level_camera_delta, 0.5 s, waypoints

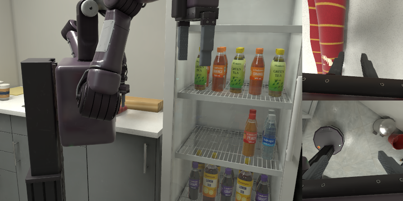R 87 46 570, 0 100 0, 24 0 -97, 110. L -178 409 1549, 0 100 0, 92 0 -39, 36. Base. Camera 1398, 0 24 97, 100 -2 0

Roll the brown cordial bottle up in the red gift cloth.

R500500500 L496518502500500500500 B500500500
